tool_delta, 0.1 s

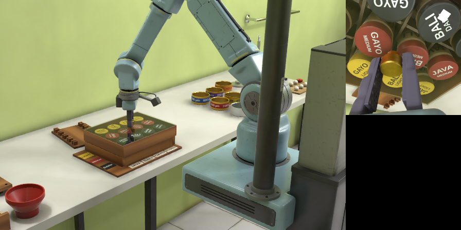R -135 590 1496, 0 100 0, -3 0 -100, 25. Base. Camera 1453, 1 35 94, 100 -1 0

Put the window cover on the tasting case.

R501501500500500500523 B500500500
